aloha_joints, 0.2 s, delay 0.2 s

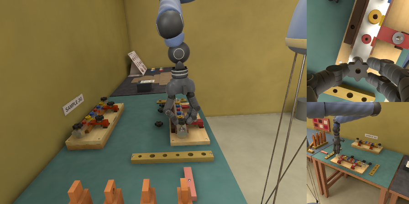R joints 87 24 -114 120 -69 -15 -19, 545 -42 100, -1 0 -100, -92 -40 1, 27, tips 0 -25 176, 15 25 178, -15 25 178. Torso joints 877. Camera 511 586 426, 21 -91 -36, -98 -19 -9
[1.513, 0.418, -1.996, 2.093, -1.208, -0.263, -0.340, 0.18, 0.000, -0.025, 0.176, 0.015, 0.025, 0.178, -0.015, 0.025, 0.178, 0.877]

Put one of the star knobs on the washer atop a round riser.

[1.510, 0.405, -2.000, 2.073, -1.220, -0.250, -0.335, 0.08, 0.000, -0.011, 0.172, 0.015, 0.013, 0.174, -0.015, 0.013, 0.174, 0.877]
